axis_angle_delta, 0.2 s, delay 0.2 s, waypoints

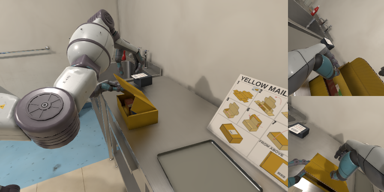R 829 7 264, 0 -1 -100, 100 2 0, 53, tips 21 21 153, 30 95 154, 6 95 154. L 814 116 123, 86 -49 -13, -48 -87 5, 4, tips 22 -44 153, 30 -65 154, 6 -71 154. Base. Camera 579 -737 523, 36 81 -46, 91 -41 -2

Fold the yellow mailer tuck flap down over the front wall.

right position: 0.2 0.2 -0.2; rotation: 0.77 -0.59 -0.23 1.1; gripper: 5.4; index: 0.0 -0.1 0.0; middle: 0.0 0.0 0.0
left position: 0.1 0.0 -0.1; rotation: 0.34 0.59 0.73 0.5; gripper: 0.0; thumb: 0.1 -0.6 -0.2; index: 0.0 0.8 -0.3; middle: 0.0 0.0 0.0
base: 0.0 0.0 0.0
